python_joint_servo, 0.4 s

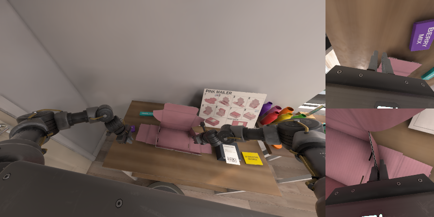R joints 68 31 -122 93 -15 -28 -76, 513 -154 19, 38 32 -87, 56 -83 -7, 3. L joints 48 51 -79 107 -64 -21 45, 395 283 57, 1 -23 -97, 100 2 1, 12. Torso joints 876. Base. Camera 122 14 768, 64 11 -76, 17 -99 0
right.servo_j([1.185, 0.534, -2.133, 1.630, -0.267, -0.485, -1.332])
right.gripper.move(0.003)
left.servo_j([0.846, 0.893, -1.371, 1.862, -1.122, -0.373, 0.786])
left.gripper.move(0.012)
torso.move(0.876)
base.move(0.000, 0.000, 0.000)

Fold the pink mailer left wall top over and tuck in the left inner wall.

right.servo_j([1.150, 0.537, -2.142, 1.583, -0.201, -0.428, -1.381])
right.gripper.move(0.000)
left.servo_j([0.829, 0.872, -1.377, 1.798, -1.094, -0.365, 0.733])
left.gripper.move(0.052)
torso.move(0.875)
